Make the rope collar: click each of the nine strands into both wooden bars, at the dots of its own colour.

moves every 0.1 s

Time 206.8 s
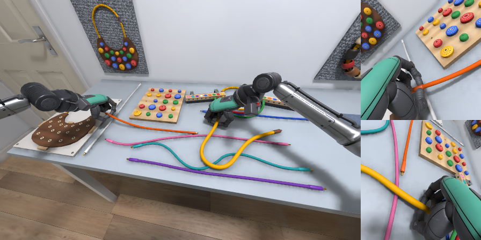C544 R529594337500600500412500547001t518535605i519556607m507545563r490543556l478542551e597562260 L422588348504599513469513406000t516462605i520444607m507455563r490457556l478458551e373532245 E510527

R500501500 L485495508503504500500
R500504500 L493498504
R500507500
R500507500
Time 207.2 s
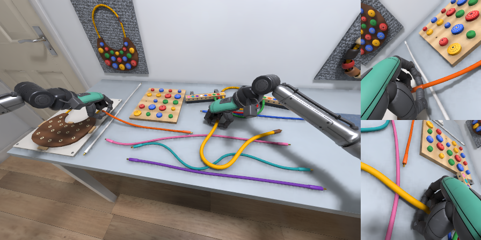C544 R529596337500600500412500547001t518535605i519556607m507545563r490543556l478542551e597563260 L419587350505599514467515407000t516462605i520444607m507455563r490457556l478458551e373532245 E510527

R500505500i503487493
Rt501508496i502492496m500500503r500499502l500499501
Rt500499499i500503499m500499506r500496504l501498505
Rt500492502i499511500m500497509r500498508
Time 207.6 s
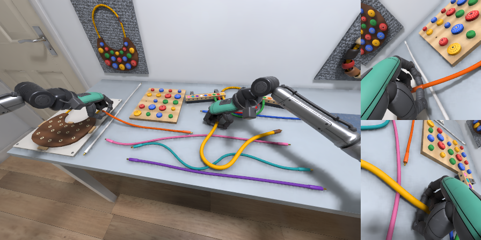C544 R529597337500600500412500547002t518534605i519558607m507544567r490540559l478540554e597563260 L419587350505599514467515407000t516462605i520444607m507455563r490457556l478458551e373532245 E510527

Rt500491501i498511500m500499508r500499507l501498507
Ri498509501m500500506r500500505l500499504
Ri499503501
Rt499500500r500500501l500500501
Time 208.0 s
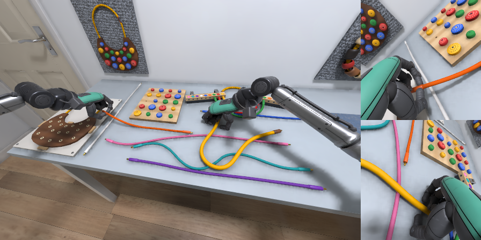C544 R529597337500600500412500547015t517526606i517568608m507543574r490540565l478539559e597563260 L419587350505599514467515407000t516462605i520444607m507455563r490457556l478458551e373532245 E510527

Rt499500500i500501500r500500501
R500498500
R500495499
R499489499501501500500
R498484499501502500500
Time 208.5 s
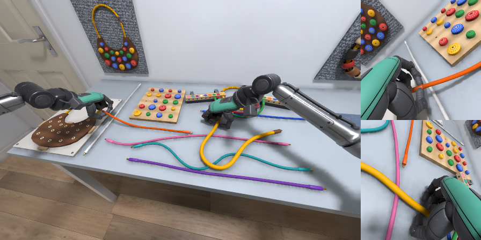C544 R529594337500600500412500548015t517526606i517569607m507543574r490540566l478539559e597563260 L419587350505599514467515407000t516462605i520444607m507455563r490457556l478458551e373532245 E510527

R493481498500505500500
R489480496500508500500
R484482494500513500500
R483486494500517500500e501493503
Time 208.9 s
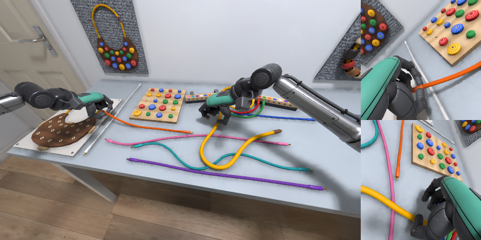C544 R524587335500600500419500559015t517526606i517569607m507543574r490540566l478539559e597560261 L419587350505599514467515407000t516462605i520444607m507455563r490457556l478458551e373532245 E510527

R482493493500519500500
R483498493500520500500
R483500494500521500500
R483500494500521500500
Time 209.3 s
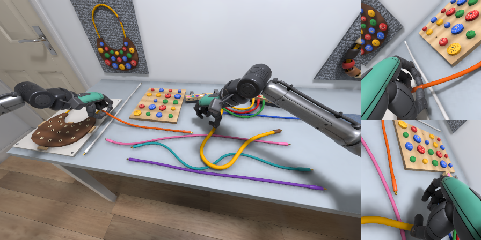C544 R517586333500600500439500579015t517526606i517569607m507543574r490540566l479539559e596560262 L419587350505599514467515407000t516462605i520444607m507455563r490457556l478458551e373531245 E510527

R483500494500521500500
R483500493500521500500
R483500494500521500500
R483500494500521500500
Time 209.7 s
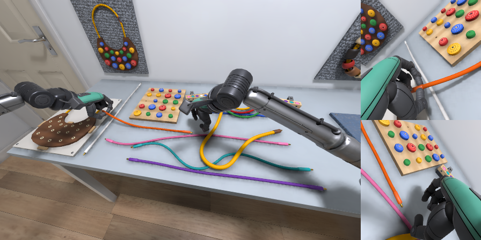C544 R511586330500600500465500594015t517526606i517569607m507543574r490540566l479539559e591561265 L419587350505599514467515407000t516462605i520444607m507455563r490457556l478458551e373531245 E510527

R483500493500521500500
R483500493500521500500
R483501493500521500500
R483501494500520500500
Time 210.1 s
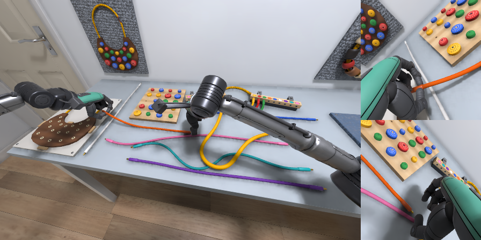C544 R504586328500600500493500600015t517526606i517569607m507543574r490540566l479539559e582562270 L419587350505599514467515407000t516462605i520444607m507455563r490457556l478458551e373531245 E510527

R485500495500518499500
R487500495500516499500e479497509
R491500496500512500500e486494507
R494499497500507500500e492493505
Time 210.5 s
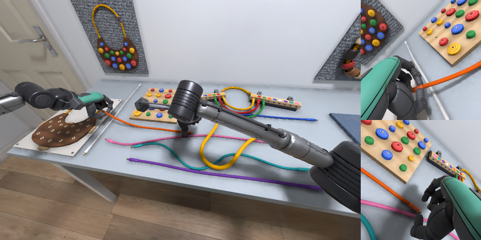C544 R499586326500600500513500599015t517526606i517569607m507543574r490540566l479539559e574562274 L419587350505599514467515407000t516462605i520444607m507455563r490457556l478458551e373532245 E510527

R498499499500503500500e497495503
R499500500500501500500
hold
hold
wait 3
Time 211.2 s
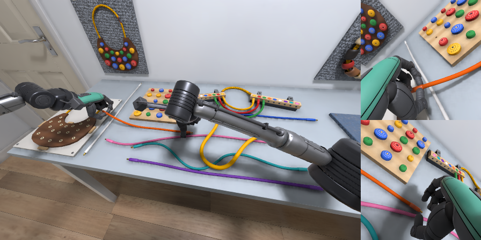C544 R499586326500600500515500599015t517526606i517569607m507543574r490540566l479539559e573561274 L419587350505599514467515407000t516462605i520444607m507455563r490457556l478458551e373532245 E510527

hold
hold
hold
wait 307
R499499498499500500500t500494500i499505500
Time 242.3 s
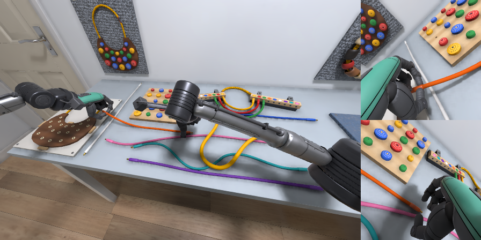C544 R499586326500600500515500599016t517526606i517569608m507543574r490540566l479539559e573561274 L419587350505599514467515407000t516462605i520444607m507455563r490457556l478458551e373532245 E510527

R497499497498501500500t499489502i498510501e498494503
R493499495496501501500t498485509i498515509e496490505
R491499494495501501500t499485514i499514514e494490506
R490499493494501501500t499489512e492492505
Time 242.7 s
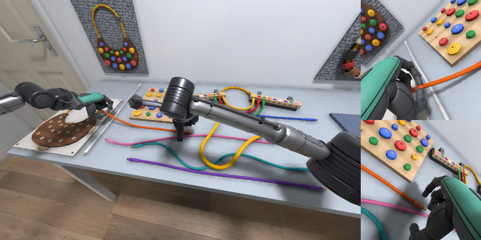C544 R496586324499600495516506598042t515508618i515587619m507543574r490540566l479539559e572558276 L419587350505599514467515407000t516462605i520444607m507455563r490457556l478458551e373531245 E510527

R490498493494501501500t498495507i500504506e492492505
R489498492494501501500t500499502e492491505
R490499492494501501500t499500501e492492505
R490500493494501501500t501500500e492493504
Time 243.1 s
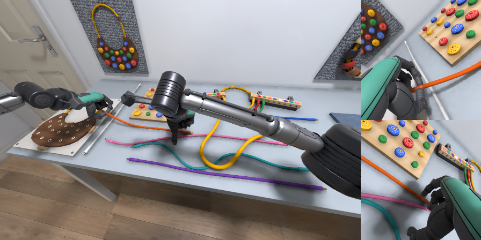C544 R492585320498599486518514597045t514506622i515589623m507543574r490540566l479539559e568554278 L419587350505599514467515407000t516462605i520444607m507455563r490457556l478458551e373531245 E510527

R491501494495501501500e493493503
R493506495496501501500t499500500e497492502
R495511496e500492502
R498513498t500500499e502493501
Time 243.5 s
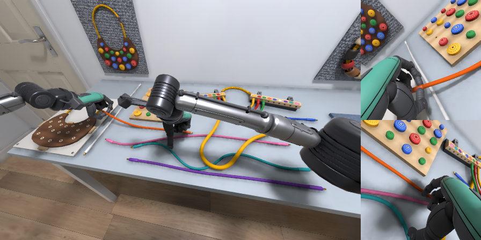C544 R489589319497598481518519596045t514506622i515589623m507543574r490540566l479539559e567551279 L419587350505599514467515407000t516462605i520444607m507455563r490457556l478458551e373532245 E510527

R500512499499500500500e503496501
R500507495e502498500
R499504491
R498503486
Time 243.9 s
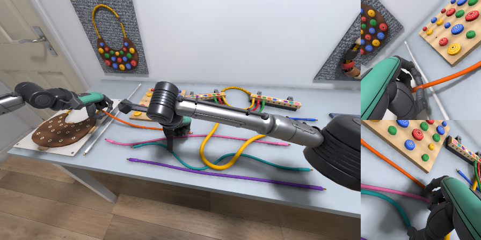C544 R488591317496598481519519596046t515506621i515591622m507543574r490540566l479539559e568550279 L419587350505599514467515407000t516462605i520444607m507455563r490457556l478458551e373532245 E510527

R497503485i500498500
R497502487i501496500
R498500490t500501498i501493496
R500496496499500500500t501506492i501489488e501495501
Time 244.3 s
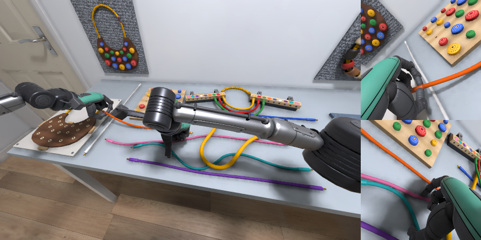C544 R488591312497598481518519596043t515507620i515586620m507543574r490540566l479539559e568551279 L419587350505599514467515407000t516462605i520444607m507455563r490457556l478458551e373532245 E510527

R502490501500500500500t501513486i501488486e503488502
R506489507502500500500t501512488i501490490e506483502
R509493510504500499500t501510493i501490496e508487501
R511497513506500499500t501506498i501494500e509492499
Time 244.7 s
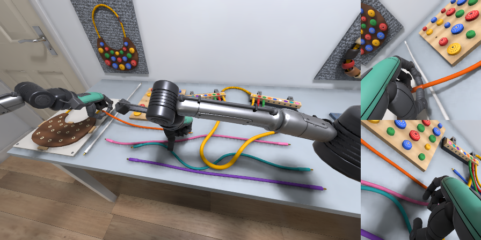C544 R490588315497599485519515597022t516521607i517572608m507543574r490540566l479539559e570546279 L419587350505599514467515407000t516462605i520444607m507455563r490457556l478458551e373531245 E510527

R512499515506500499500i501495500
R513501515506500499500t500501500i500498500
R513502514506500499500t500501500
R513501514507500499500t500502500
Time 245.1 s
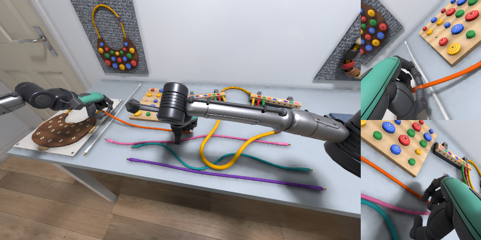C544 R495588322499600493519507598018t517523607i517569608m507543574r490540566l479539559e574545278 L419587350505599514467515407000t516462605i520444607m507455563r490457556l478458551e373532245 E510527

R512500514507500498500t500502499i500497499m500500499r500500499
R509501511505500499500t500501500i500499500m499500500r500501500
R506501507503500499500i500501500r500501500
R503500503i500501500r500500501
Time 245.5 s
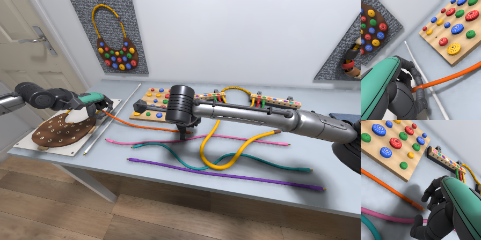C544 R499589326500600499519500598016t517525607i517568608m506543574r490541566l479539559e576545278 L419587350505599514467515407000t516462605i520444607m507455563r490457556l478458551e373532245 E510527

R501499501501500500500i500501500
hold
Rm501500500
hold
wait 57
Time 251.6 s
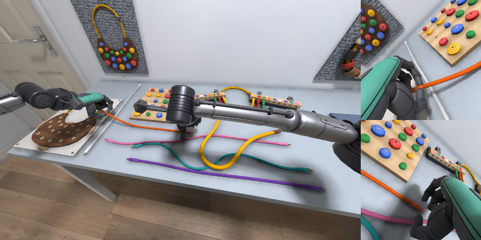C544 R499589326500600500519500598016t517525607i517569607m507543574r490540566l479539559e577545277 L419587350505599514467515407000t516462605i520444607m507455563r490457556l478458551e373532245 E510527

R501504505497500501500t501505499i500496500
R501509509493500502500i500495500
R501513511491500502500t500501500i500499500
R501515510492500501500t501506498i501495498m500500499r500500498l500500499
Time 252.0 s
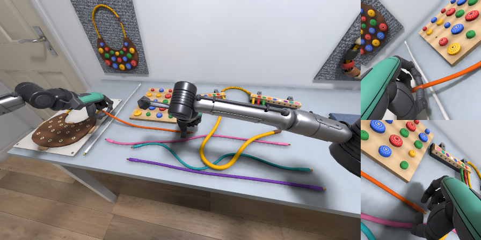C544 R499592329498600492519508598011t517529606i517565608m507543574r490540566l479539559e576546278 L419587350505599514467515407000t516462605i520444607m507455563r490457556l478458551e373532245 E510527

R501514507t500499500i500499500m499500500r500500499l501500500
R501512504500499500500t500501499i500497499
R501508504505497499500t501509497i502490496m500500498r500500498l500501499e504500499
R501506506507495499500t500501500i500499500m500501500r500500501l500501500
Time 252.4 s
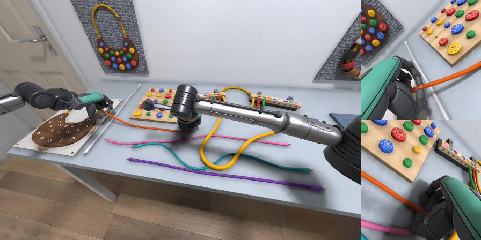C544 R499597331499600491517510598006t517532605i518561606m506543573r490540565l479539559e575548277 L419587350505599514467515407000t516462605i520444607m507455563r490457556l478458551e373532245 E510527

R501505505508496499500t501507498i501493498m500500498r500500499l500500499
R501505503507498499500t500495503i499506503m500500502r500500502l500500501
Ri499507504r500500501
R500504500t499494503i498509505l500500501
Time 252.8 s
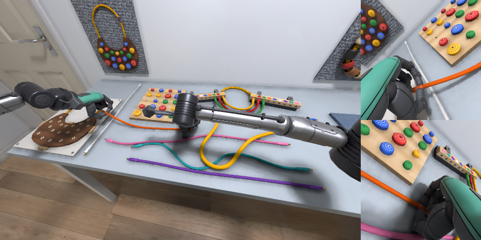C544 R499597333500600500513500599002t518534605i519559605m506543574r490540566l479539559e576548277 L419587350505599515467515407000t516462605i520444607m507455563r490457556l478458551e373532245 E510527

R500505499500500500500t499494503i498508504
Rt500502502i500498503
Rt500502501i500497502
Rt500503501i500496501
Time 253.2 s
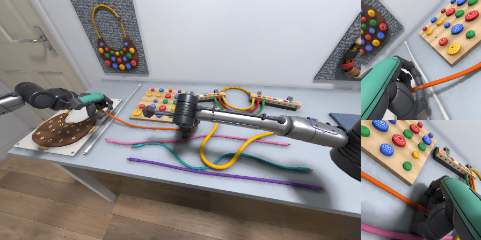C544 R499597333499600501513499599004t517533606i518560608m506543574r490540566l479539560e577548277 L419587350505599514467515407000t516462605i520444607m507455563r490457556l478458551e373532245 E510527

Rt500503500i500495500
R501506499t500503500
Ri500496501
Rt501502499i501497499m500500499r500500499
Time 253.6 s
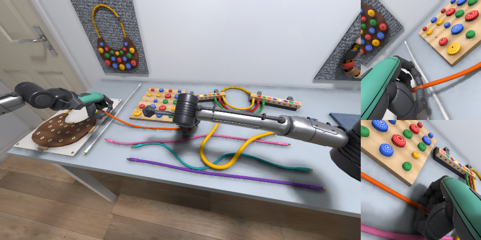C544 R499597333499600501513499599000t517536606i518557607m506543574r490540566l479539560e577548277 L419587350505599514467515407000t516462605i520444607m507455563r490457556l478458551e373532245 E510527

Rt502512493i502489493m500500497r500500497l500500498
Rt503520487i504481487l501500497
Rt503521486i504480487m500500497r500500497
Rt503521486i505479486m500500497r500500497l501501497
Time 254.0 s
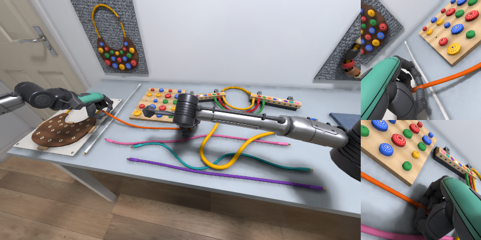C544 R499597333500600501513499599000t518538604i519556606m506543571r490540563l479539557e577548277 L419587350505599514467515407000t516462605i520444607m507455563r490457556l478458551e373532245 E510527

Rt503521487m500500497r500500497
Rm500500497r500500497l500500498
Rm500500497r500500497l500500498
hold
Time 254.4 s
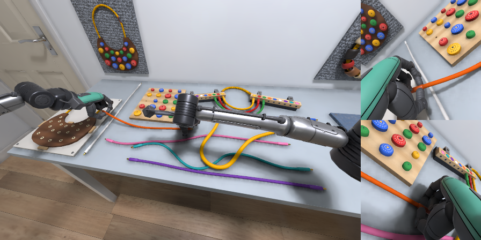C544 R499597333499600501513499599000t518539604i519556606m506543567r490540559l479540554e577548277 L419587350505599514467515407000t516462605i520444607m507455563r490457556l478458551e373532245 E510527

Rt503521486i505478485m500500497r500501497l500501498
hold
hold
Rm500501498r499501499l500501499
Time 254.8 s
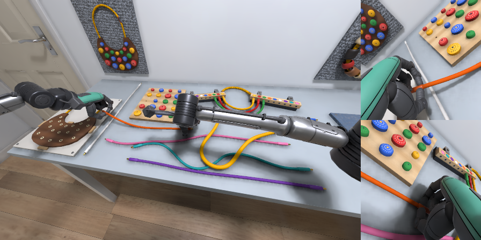C544 R499597333499600501513499599000t518539604i519556607m506544564r490541557l479541552e577548277 L419587350505599514467515407000t516462605i520444607m507455563r490457556l478458551e373532245 E510527

hold
hold
Rm500501499r500502499l500500499
hold
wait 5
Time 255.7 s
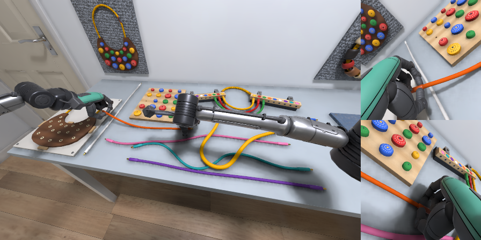C544 R499597333499600501513499599000t517539604i519556607m506545563r490543556l478542551e577548277 L419587350505599514467515407000t516462605i520444607m507455563r490457556l478458551e373532245 E510527

hold
hold
hold
hold
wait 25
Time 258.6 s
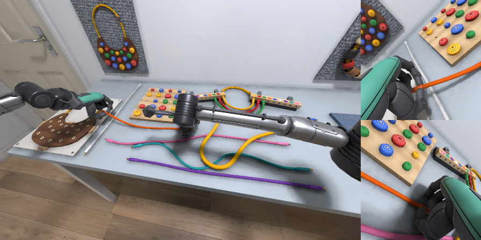C544 R499597333499600501513499599000t517539604i519556607m506545563r490543556l478542551e577548277 L419587350505599514467515407000t516462605i520444607m507455563r490457556l478458551e373532245 E510527

R500502498 L500498500
R501498498 L500495500t504481489i502518488l500500501
R502488498 L502490500t505478485i503522484
R504476499500499500500t504522485i505477484 L506484499500501499500t505477485
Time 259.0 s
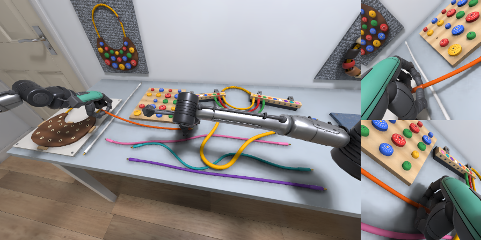C544 R500596333500600500513500599000t517538605i519556607m506545563r490543556l478542551e577547277 L419585350505599514467515407000t516462605i519444607m507455563r490457556l478458551e373531244 E510527

R508463500501497501500e510482499 L514477498500502499500t505477484
R513456499501496501500e516479496 L522472496500504499500i505523483l501500500
R517450499502495501500t504523484i505477482e520478494 L529469496501505498500
R519450499502494502500e520481492 L532468496501506498500
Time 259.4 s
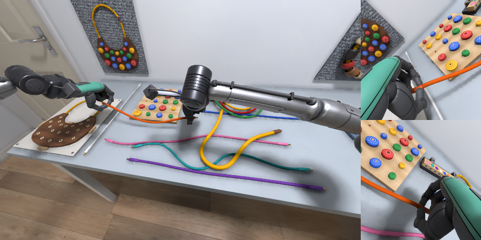C544 R504579333499600503508498600000t517538605i519556608m506545563r490543556l478542551e583540276 L427575349507599515463516409000t516462605i519444608m507455563r490457556l478458551e373533246 E510527

R520458499503492503500e525487488 L532474496501507497500
R519469499504489504500e527493485 L531480496502510496500
R518484499506485504500 L530490496502513494500
R518493499507483505500 L529495497503515494500
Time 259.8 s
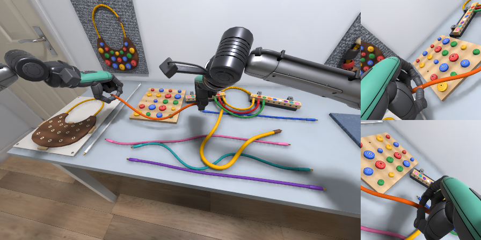C544 R512566333493599508494492599000t517538605i519556608m506545563r490543556l478542551e594537270 L440567348515598516452521415000t516462605i519444608m507455563r490457556l478458551e374538251 E510527

R518499499507482506500 L529499497503516493500
R518500499507481506500 L529500497503516493500e505510510
R518500500508481506500 L529501497503517493500
R518500500508481506500 L528499497503517493500
